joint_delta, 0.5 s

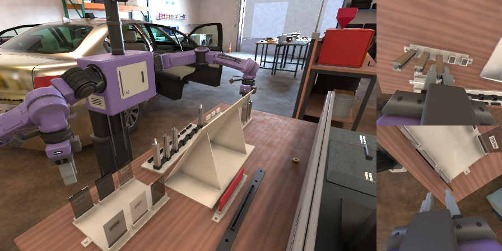R joints 142 118 58 122 -38 -152 17, 320 -500 149, 0 0 -100, 81 -58 0, 30. L joints 101 50 74 74 -49 -102 48, 596 353 120, 0 0 -100, -9 -100 0, 17. Torso joints 789. Base. Camera 837 -738 537, -43 78 -45, 88 48 -1

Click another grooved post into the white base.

R501501499500499500499500 L583499490538574417575483 B500500500
